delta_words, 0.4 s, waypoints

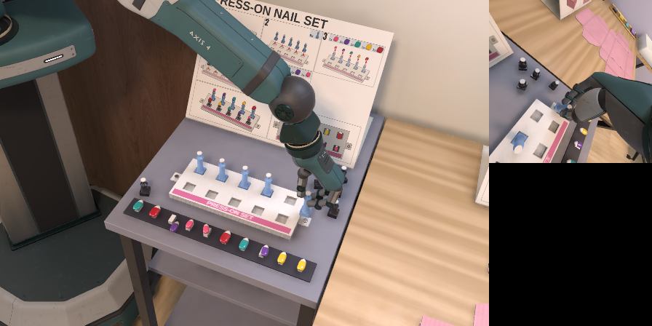R 139 759 651, -26 96 14, 86 29 -41, 8, tips 15 35 125, 24 58 126, 7 59 125. Base. Camera 828, 2 72 70, 100 -2 0

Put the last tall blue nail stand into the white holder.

R left 22 down 5 away 43 tipaway 1 ccw 3 tipleft 4 close 8t501504498i500498499m500498499 B500500500
